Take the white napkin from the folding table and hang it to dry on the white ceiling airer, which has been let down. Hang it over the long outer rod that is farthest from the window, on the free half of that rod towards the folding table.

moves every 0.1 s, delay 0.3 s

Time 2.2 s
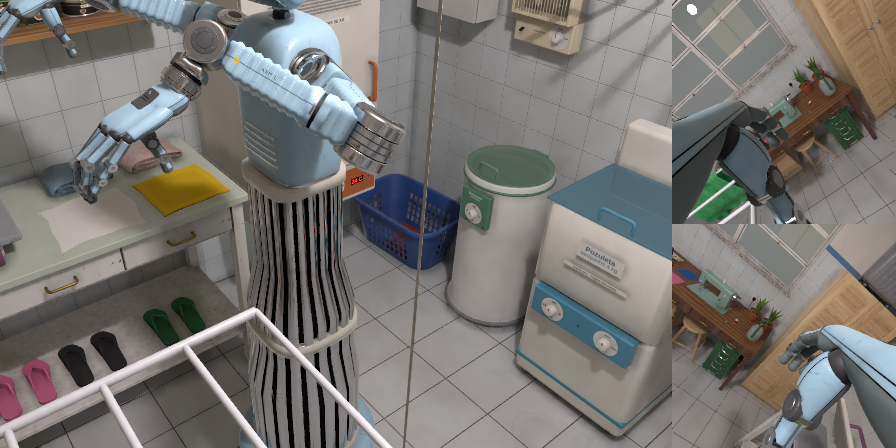C534 R350596541500600500421500439108t516523626i525655627m507655627r489656622l472656603e357583628 L412619465500600500579500561108t516477626i525345627m506345627r489344622l472344603e509608477

hold
Li499500500m500502500
Li497500500m499522502r500512503l500503502
Li494500500m498556492r499547501l502530515
Li493500500m500571471r500578477l507571508
Lm502557455r502572450l509585471
Lr502539454l504556448
Li499500500r502512475l502519460
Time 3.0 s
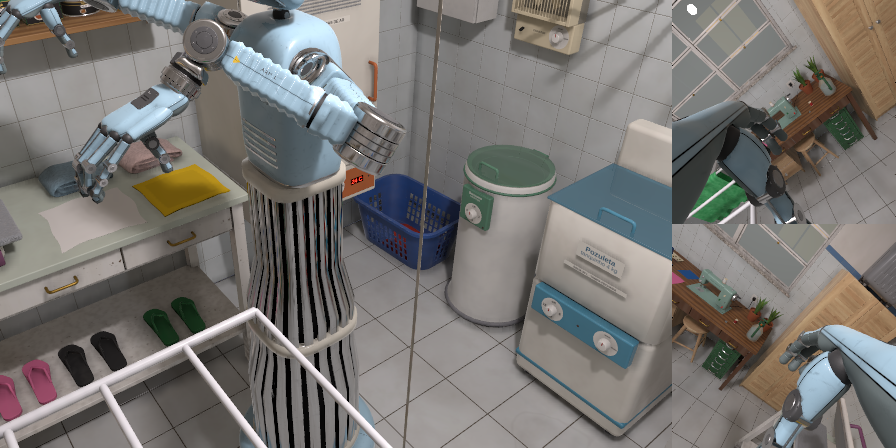C534 R350596541500600500420500439108t516523626i525655627m507655627r489656622l472656603e357583628 L412619465500600500579500561101t516477626i521345627m505374628r488364626l473354610e509608477

Lt500501500m500502495r501502493l500501481
R500500500 Lt500501499r500501497l501501493
Lt500500499r500500498l501500495
Lt500499500
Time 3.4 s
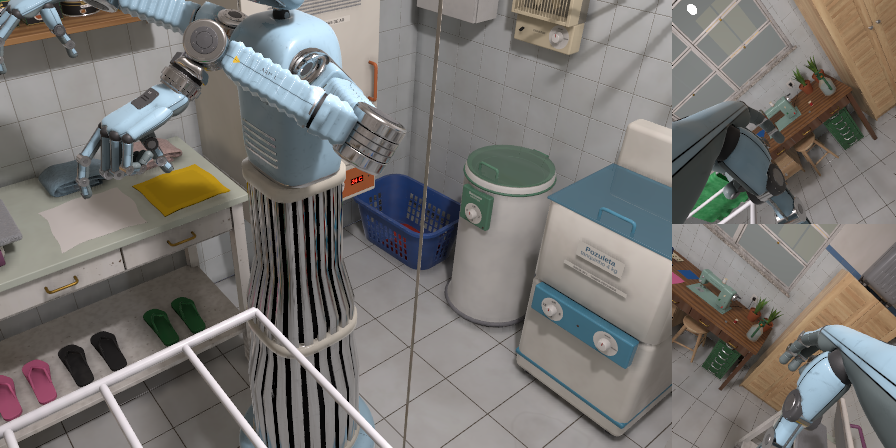C534 R350596541500600500420500439108t516523626i525655627m507655627r489656622l472656603e357583628 L412619465500600500579500561074t516478626i517345627m507430584r490435577l479439575e509608477

R500501501 L500501501l501500499
R500507501e500506501 L500507501e498510499
R500516501e500513502 L500516501e498519499
R500523500e500518502 L500523500e500523500
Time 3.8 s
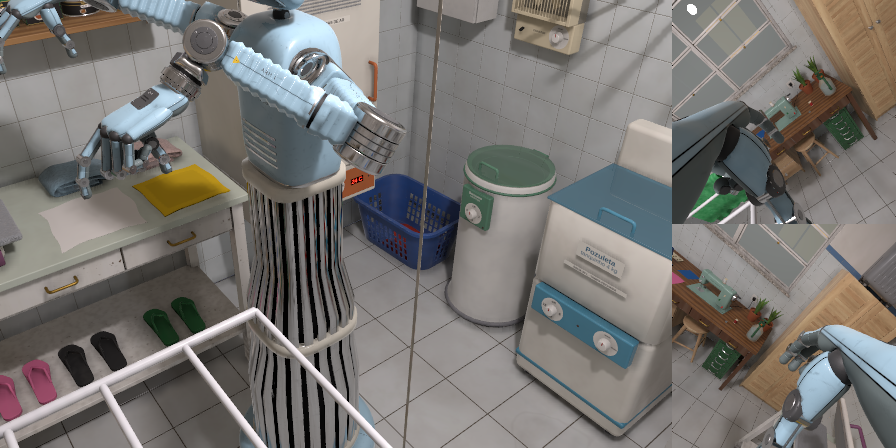C534 R350596541500600500421500439108t516523626i525655627m507655627r489656622l472656603e357584628 L412619465500600500579500561072t516476627i516345627m507431582r491437572l479439563e509608477

R500522500e500519501 L500522500e500522500
R501519500e500518500 L500519501e499521500
R501516501e501517500 L500516501e498519499
R500516501e501518500 L500516500e497521499
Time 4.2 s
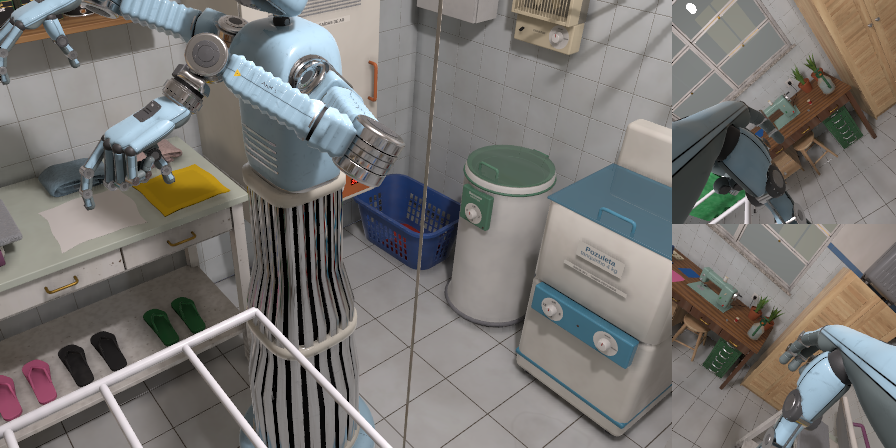C534 R350603541500600500421500439108t516523626i525655627m507655627r489656622l472656603e357589629 L412626465500600500579500561073t516477626i516345627m507431582r491437572l479439563e508615477

R500513500e501517499 L501514500e496520499
R500506500 Le497512499
hold
hold
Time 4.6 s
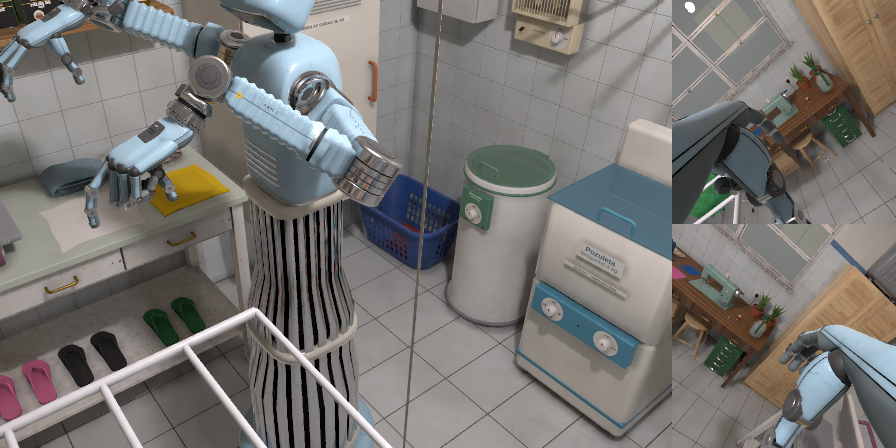C534 R351611541500600500421500439108t516523626i525655627m507655627r489656622l472656603e357597629 L412634465500600500579500561073t516477626i516345627m507431582r491437572l479439563e508624477

hold
hold
R496510508500503499500t500505500i500494500m500494500r500494500l500497503 L497504505504501501500t500495500i500506500
R492520518501507499500t500509502i500488500m500488500r500488500l501491503 L496509511509501503500t500491502i500512500
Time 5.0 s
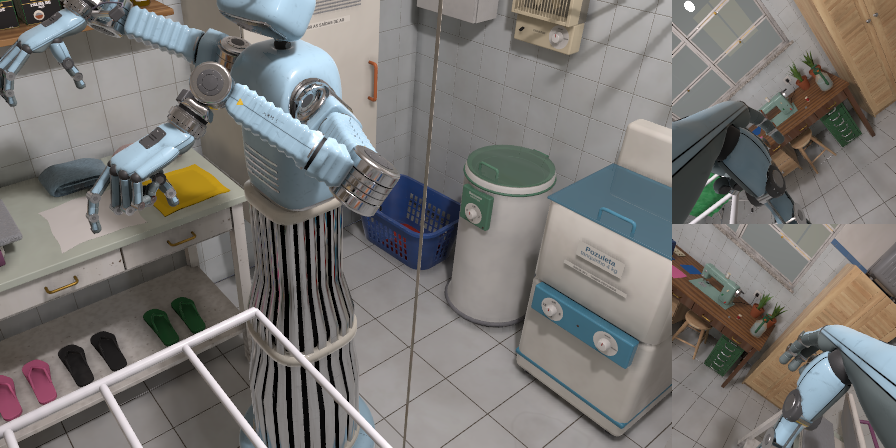C534 R351612541500600500421500439108t516523626i525655627m507655627r489656622l472656603e357599629 L412635465500600500579500561073t516477626i516345627m507431582r491437572l479439563e507627477

R489527528501510498500t500510501i500488500m500488500r500488500 L494512516513502504500t500490501i500512500
R487532533501512497500t500510500i500489500m500489500r500489500l500490500 L492514519515502504500t500491500i500512500
R486535534501513497500t500505499i500495500m500495500r500495500l499496499 L492515519516502505500t500488500i500512500
R486535533501513497500i500496500m500496500r500496500l499496499 L492516519516503505500i500512500
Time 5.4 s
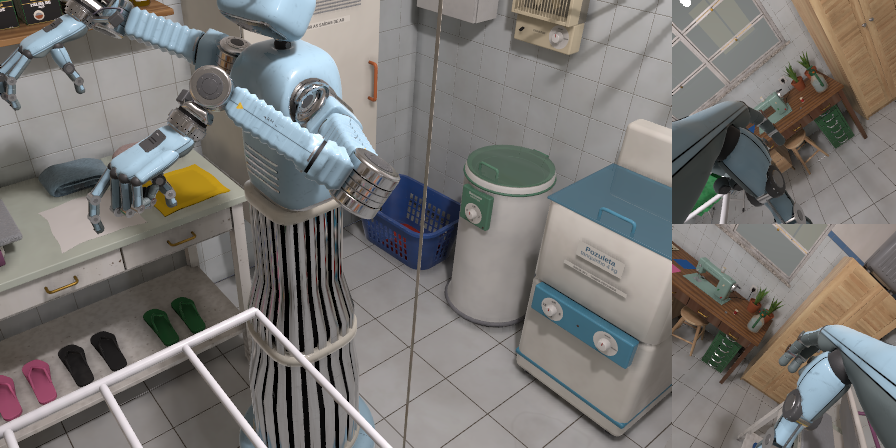C534 R349617545501600501418501443104t516527627i525648627m506649627r489649622l473651606e357601632 L411637468498600507580498560065t516473627i516352627m507431582r491437572l479439563e507629477

R486534533501513497500 L492517518516503505500i500512500
R486535534502512497500t500503499i500499500r500499500l500499500 L492517519517502505500t500495499i500505500
R486535534502512498500t500503500 L492517519517502505500t500494500i500505500
R486534534501513498500t500505500 L492516520516502505500t500489500
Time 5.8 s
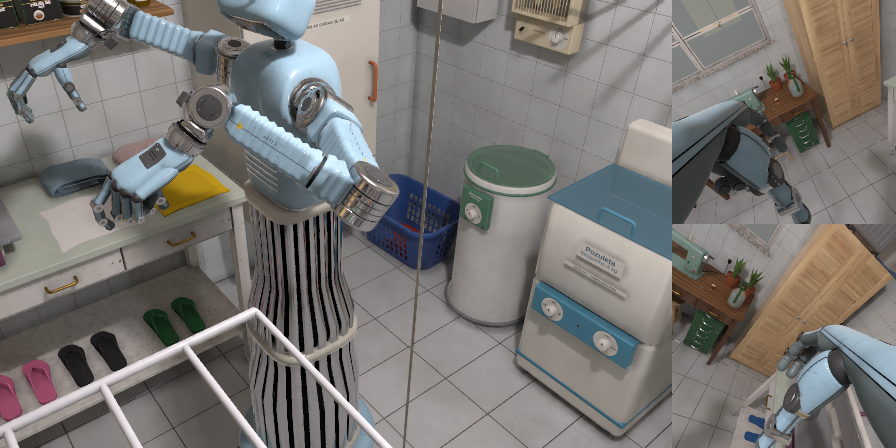C534 R343632559505600501408505460088t516534628i525638627m506639627r489639622l472642606e357606645 L407644477491595530583490555045t516461629i516368627m507431582r491437572l479439563e507636477

R486535533501513497500t500503500i500498500m500499500 L492517520516503504500t500489500
R486535533502513497500t500502500i501500500m500500501 L492517519516503505500t500501500i500504500m500501499r500500499l501500499
R487535534502513497500i500501500m500501500 L491517519517502505500t500497500i500501500m500501500r499500500l501500500
R488535534501512498500i500501500m500501500 L491518519517502505500t500499500i500502500m500501499r500500499l501500499
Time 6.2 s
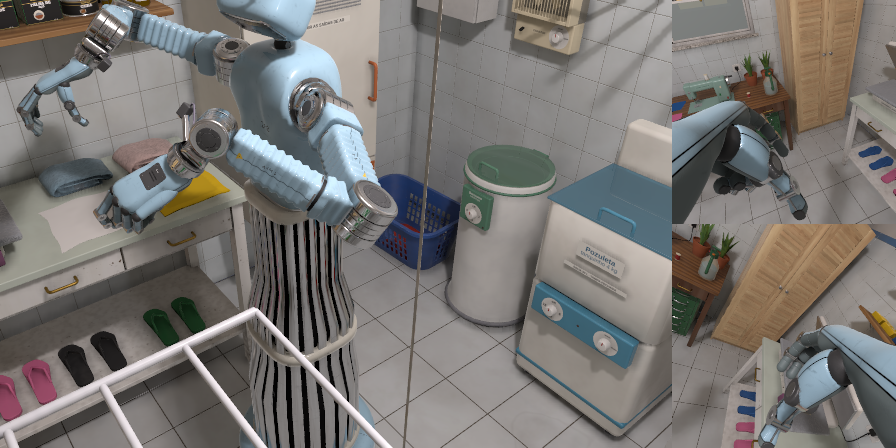C534 R336647574509600501403509479082t516538627i525637627m506637627r489638622l472641606e359611656 L403651487485583553586484549033t516453628i516376627m507431582r491437572l479439563e507646478

R488535534501512498500 L491519519516502505500t500497500m501501496r500500497l500500497
R488535534501513497500 L491519518516502505500t499501500i500499500m501500500r500500501l501500500
R489536534502513497500 L490520517516503504500t499499500i500501500m500501498r500500499l501500499
R490536533502513498500 L490521516516503504500t499497499i500498500m500500501r500500502l501500502
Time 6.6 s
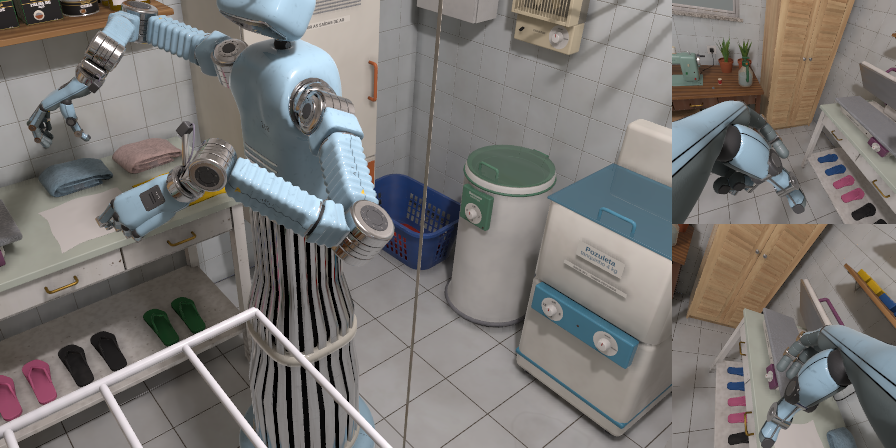C534 R330663589514599501401514498080t516541627i525637627m506638627r489638622l472641606e363615666 L398658496482566573589479541027t517448628i516378627m507431582r491437571l479439563e506659481

R490536533501513498500 L490520514516502505500
R491535535501513498500 L491519512516502505500
R493535535501511500500 L491517510516502505500
R494536534501509502500 L491516509516502505500
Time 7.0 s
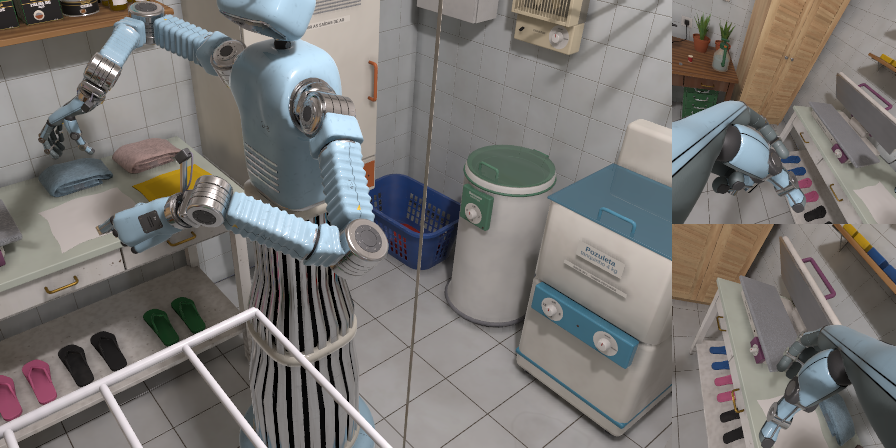C534 R326677602518598500403517515080t516541627i525637627m506638627r489638622l472641606e367617672 L394664503481547586592477533026t517448628i516379627m507431581r491437570l480439562e504672487

R495536533502509503500 L492517508516502504500t499501500
R495536534502509504500 L492517508517502505500
R496537534501509504500 L491518508517502505500
R497537534501509503500 L491518508516502505500
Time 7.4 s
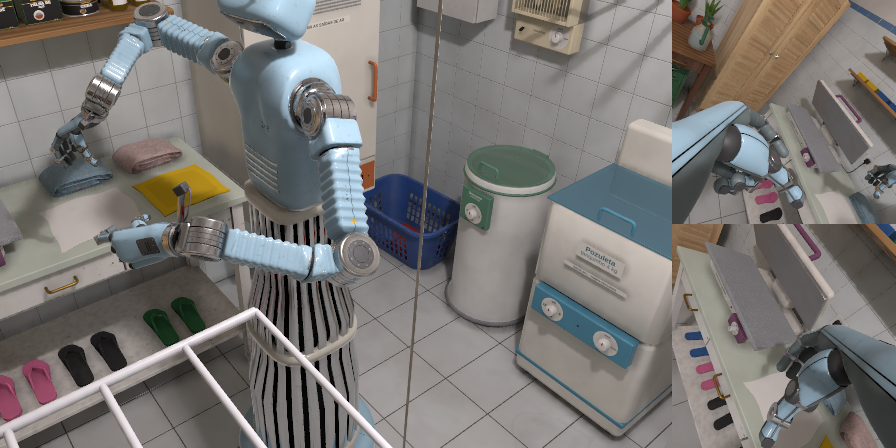C534 R322695619518598497408518534080t516541627i525637627m506638627r489638622l472641606e370620676 L389672509482520596595478522024t517444628i516377627m507430582r491437572l480439563e501684495

R497536533501509503500 L491518508516502504500
R497536533502509503500e498512499 L490518507516503504500
R498537533502509503500 L490518506516503505500
R498537533501509503500 L490518506516502505500
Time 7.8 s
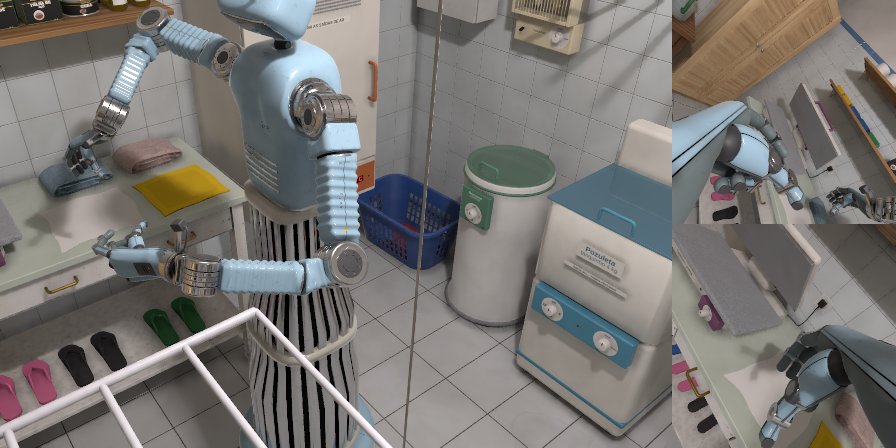C534 R319712634513599497413513547080t516541627i525637627m506638627r489638622l472641606e371624679 L385679513485493599597481514026t517446628i516377627m507430582r491437572l480439563e495694505

R500537534501509503500 L490518507516502504500
R500536534501509503500 L490518508516502504500
R499536533502509503500 L490518508516502505500
R499537533502509503500 L490518507516502505500
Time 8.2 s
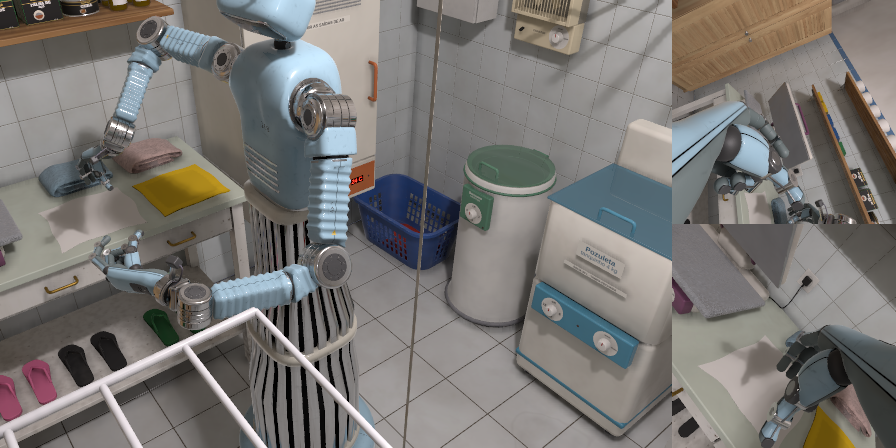C534 R317728649509600498420509559080t516541627i525637627m506638627r489638622l472641606e370631679 L381686515490468594599486505026t517446628i516377627m507430582r491437572l480439563e487701514

R499537533501509503500 L489518507516503504500
R500535532501509503500 L490517508515503504500
R500528526501507503500 L492513507512502504500
R500520518501505502500 L494509504509501502500
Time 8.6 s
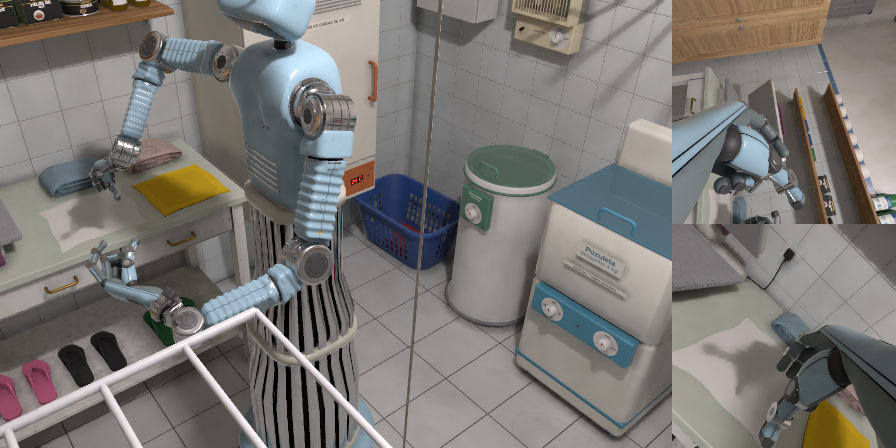C534 R316745664504600499428504569080t516541627i525637627m506638627r489638622l472641606e370641678 L377693518497445583600494499026t517446628i516377627m507430582r491437572l480439563e477704523

R500510509501503501500 L498505502
L500502500501500500500
L501500499
hold
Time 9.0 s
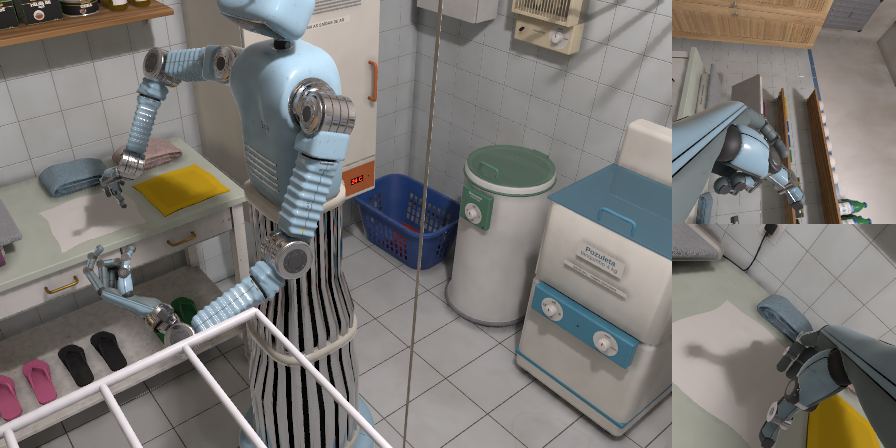C534 R316758676501600499436501577080t516541627i525637627m506638627r489638622l472641606e371651677 L373698521503430571600500496026t517446628i516377627m507430582r491437572l480439563e466703526

hold
hold
R500510506
R499521513
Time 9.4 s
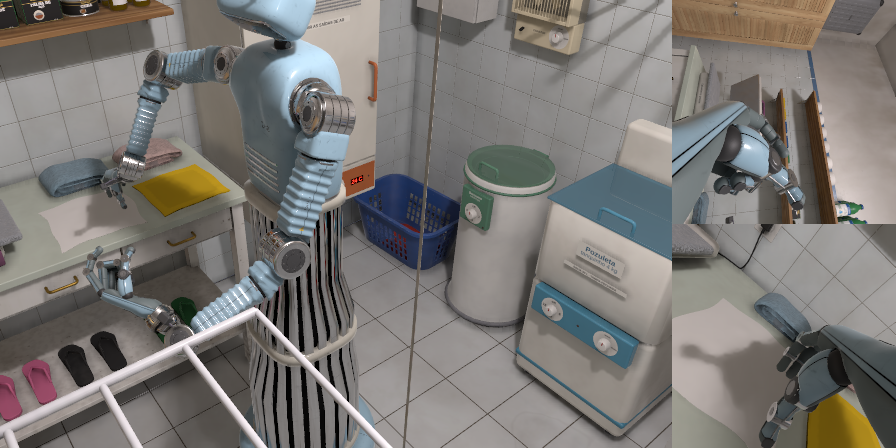C534 R316759676500600500437500577080t516541627i525637627m506638627r489638622l472641606e371652676 L373698521503429570600500496026t517446628i516377627m507430582r491437572l480439563e465702527

R498531520
R498535523
R499532518500501501500
R500526511
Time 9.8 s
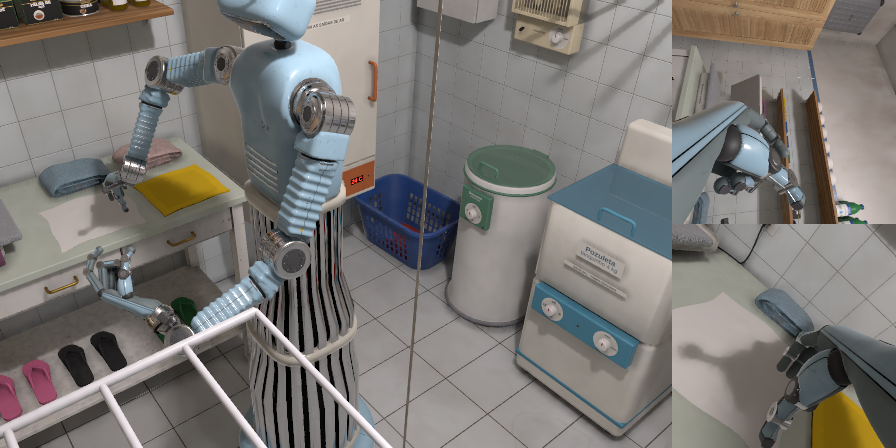C534 R315763679501600500437501577080t516541627i525637627m506638627r489638622l472641606e372655675 L373698521503429571600500496026t517446628i516377627m507430582r491437572l480439563e466702527

R500520505
R500516502
R500512501
R501508500m500499500
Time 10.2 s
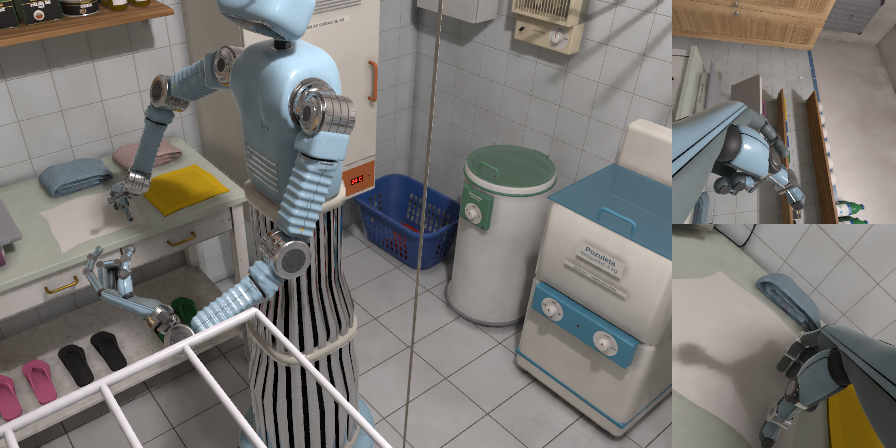C534 R314778687500600499437501578080t516541627i525637627m506638627r489638622l472641606e374667671 L373698521503429571600500496026t517446628i516377627m507430582r491437572l480439563e466703527

hold
hold
R502506499m500501501
R502505499t500505500i500495500m500495500r500495500l500495500
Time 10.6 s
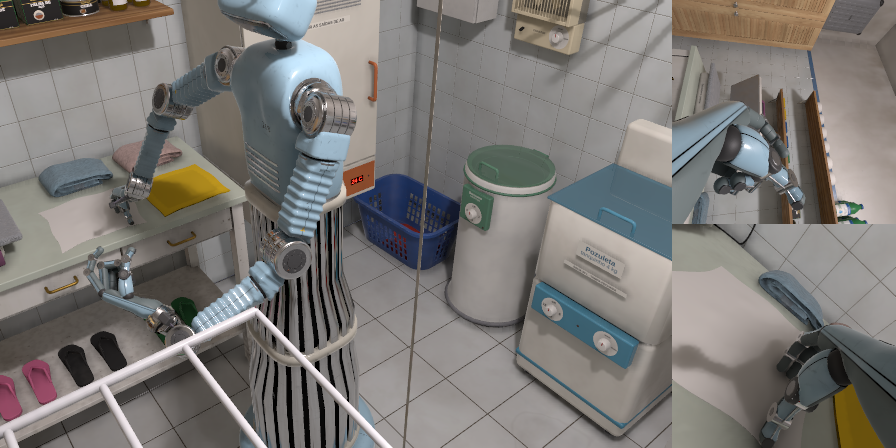C534 R314781687499600500437500578080t516541627i525637627m506637627r489638622l472641606e375672668 L374698520503429570600500496026t517446628i516377627m507430582r491437572l480439563e466702527

hold
Rt500505500i500495500m500494500r500495500l500495500
Rt500499500i500494501m500495501r500495500l500495500
Rm500494501r500495500l500495500
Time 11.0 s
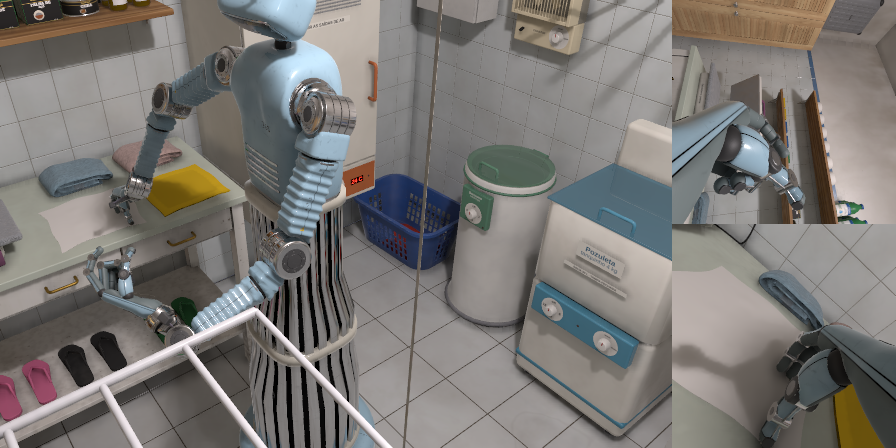C534 R314781687500600500437500578076t516543627i525635627m506635627r489635622l472637606e375672668 L373698520503429570600500495026t517446628i516377627m507430582r491437572l480439563e466702527

Ri500494501r500495500l500495500
Ri500495500m500495500r500495500l500495500
Ri500495500m500495500r500495500l500495500
Ri500495500m500495500r500495500l500495500
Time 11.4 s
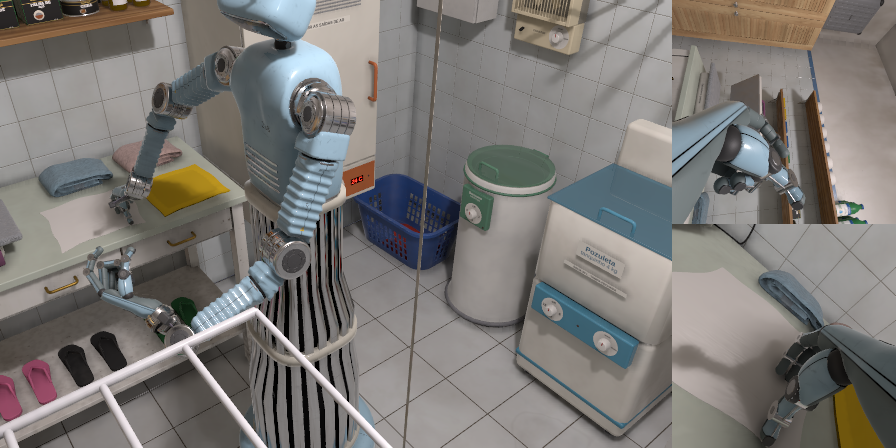C534 R314781688500600500437500578070t516543628i525630627m506630627r489630622l472632606e375672668 L373698521503429571600500495026t517446628i516377627m507430582r491437572l480439563e466702527

Ri500495500m500495500r500495500l500495500
Ri500495500m500495500r500495500l500495500
Ri500495500m500495500r500495500l500495500
Ri500495500m500495500r500495500l500495500
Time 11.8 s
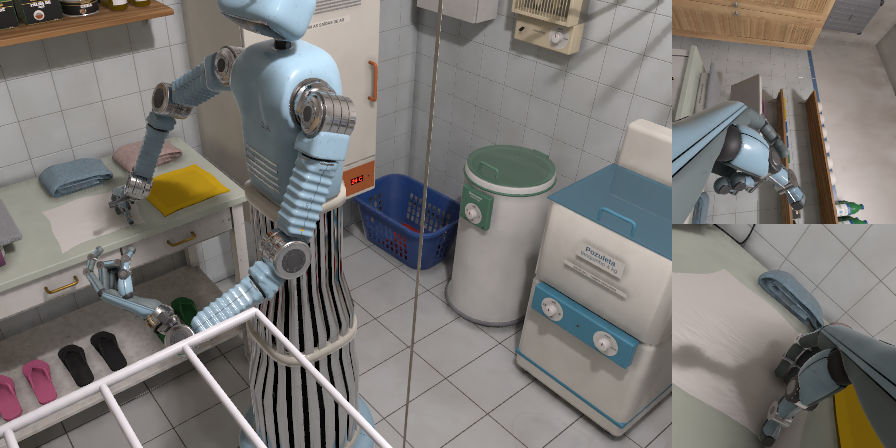C534 R314781688500600500438500578064t516543628i525624627m506623627r489622622l472624606e375672668 L373698521503429571600500495026t517446628i516377627m507430582r491437572l480439563e466702527

Ri500495500m500495500r500495500l500495500
Ri500495500m500495500r500495500l500495500
Ri500495500m500495500r500495500l500495500
Ri500495500m500495500r500495500l500495500
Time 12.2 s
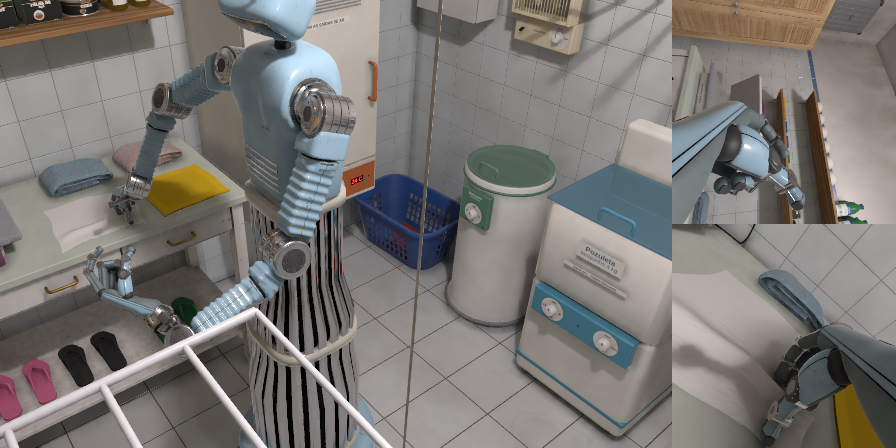C534 R314781688500600500438500578058t516543628i525619627m506617627r489616622l472618606e375672668 L373698521503429571600500495026t517446628i516377627m507430582r491437572l480439563e466702527

Ri500495500m500495500r500495500l500495500
Ri500495501m500495500r500495500l501495500
Ri500495501m500495500r500495500l501495500
Ri500495500m500495500r500495500l500495500
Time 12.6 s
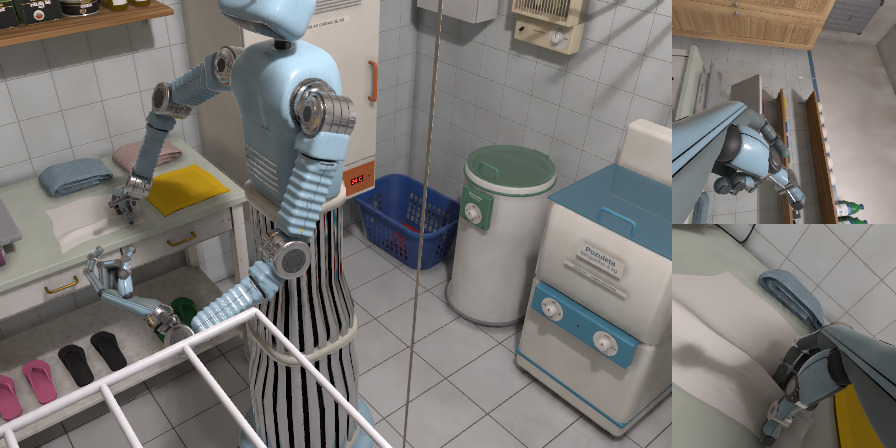C534 R314781688500600499438501578052t516543628i525613627m506611627r489610622l472611606e375672668 L373698521503429571600500495026t517446628i516377627m507430582r491437572l480439563e466702527

Ri500495500m500495500r500495500l500495500
Ri500495500m500495500r500495500l500495500
Ri500495500m500495500r500495500l500495500
Ri500495500m500495500r500495500l500495500
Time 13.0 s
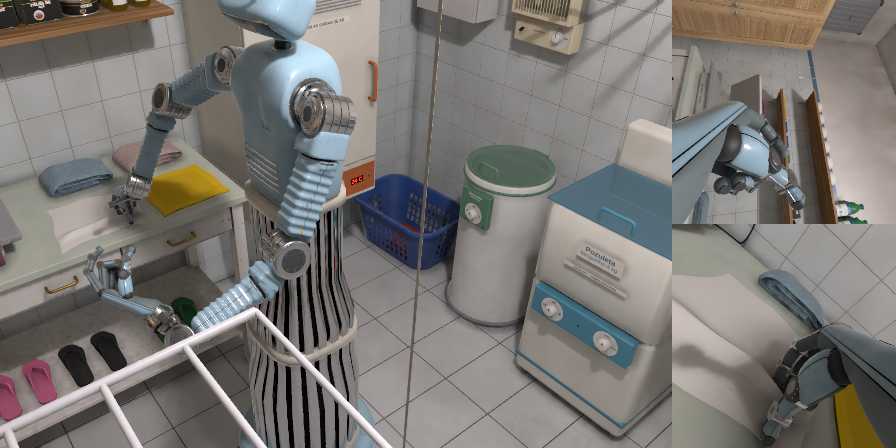C534 R314781688500600499438500578046t516543628i525607627m506604627r489603622l472605606e375672668 L373698521503429571600500495026t517446628i516377627m507430582r491437572l480439563e466702527

Ri500495500m500495500r500495500l500495500
Ri500495500m500495500r500495500l500495500
Ri500495500m500495500r500495500l500496500
Ri500495500m500495500r500496500l500497500
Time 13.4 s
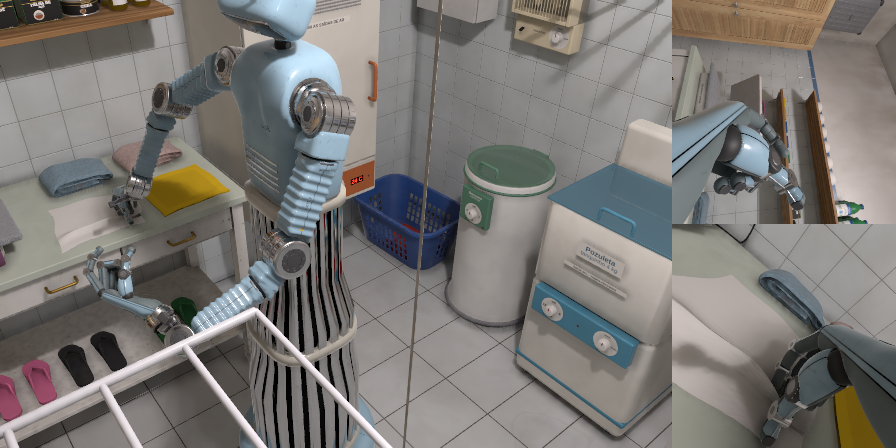C534 R314781688500600499438501578039t516543628i525601627m506598627r489597622l472598606e375672668 L373698521503429571600500495026t517446628i516377627m507430582r491437572l480439563e466702527

Ri500495500m500496500
Ri500494500
Rt500505501i499498500
Rt500514501i498494498m500497499
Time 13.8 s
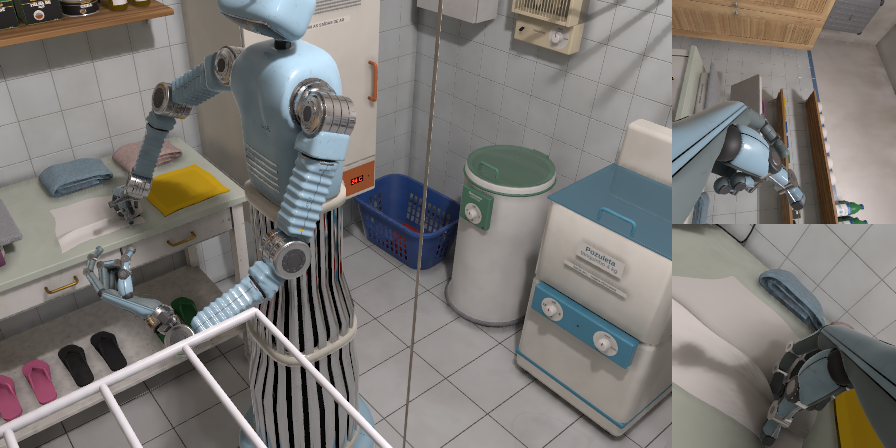C534 R314781688500600499438501578033t516543628i525594627m506591627r489591622l472593606e375672668 L373698521503429571600500495026t517446628i516377627m507430582r491437572l480439563e466702527

Rt501522500i497491496m499494498
Rt501523500i497490496m499494498
Rt501519498i498491497m500496498
Rt501514498i499495499m500498499
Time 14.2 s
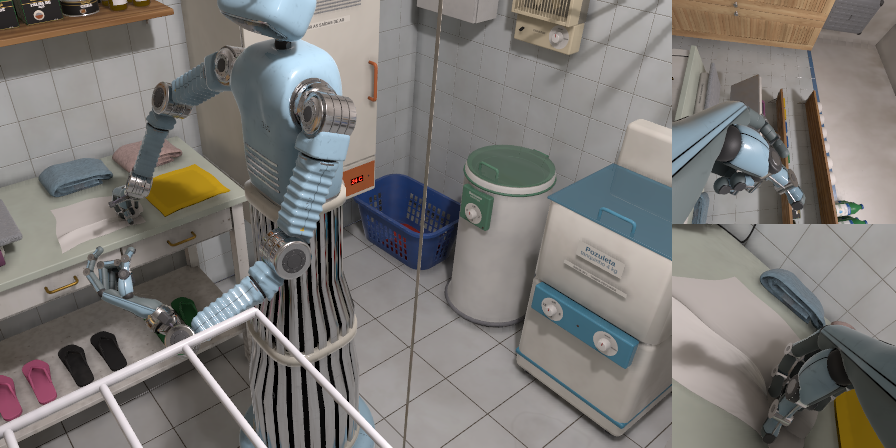C534 R314781687500600499437501578027t516546628i524590627m506589627r489590622l472593606e375671668 L373698520503429570600500495026t517446628i516377627m507430582r491437572l480439563e466702527

Rt501516497
R501504500
hold
hold
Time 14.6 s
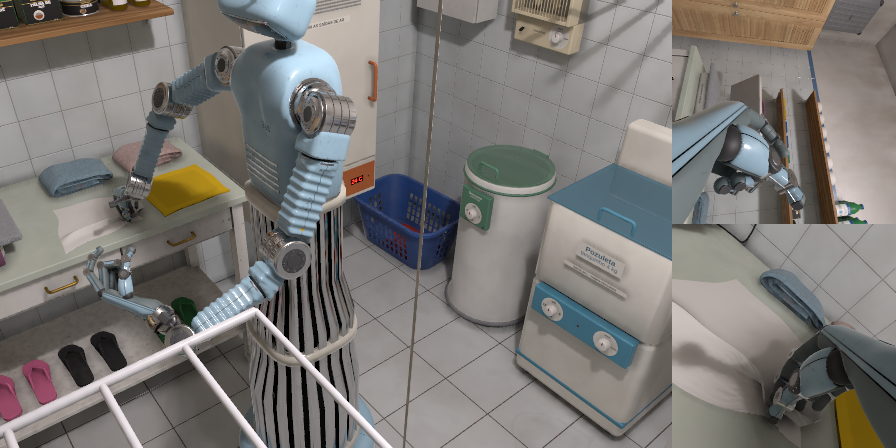C534 R314781687500600499437501578000t516565627i521580623m506584625r489590622l472593606e375672668 L373698520503429570600500496026t517446628i516377627m507430582r491437572l480439563e466702527

L499499501
R501500501e500499497 L499495501e497496504
R501492501e500491497 L500488501e494488508
R500482500e501483498 L500480501e494481509
R500474500e500476502 L501475500e495479509
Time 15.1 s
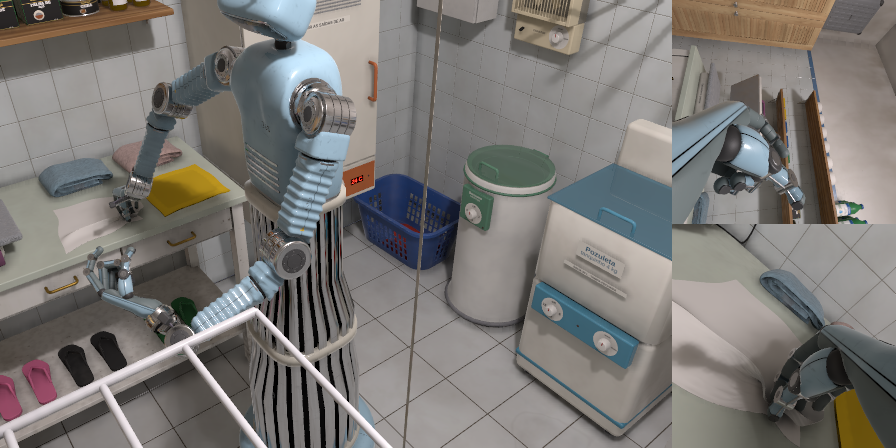C534 R314781687500600499437501578000t516568627i521582623m506585625r489590622l472593606e375672668 L373698520503429570600500495026t517446628i516377627m507430582r491437572l480439563e466703527

R501472500e499474504 L502473499e496480509
R500475500e500477502 L501476500e495480507
R500480499e500480500 L500480501e494478505
R501485500e501485496 L500484500e492477502
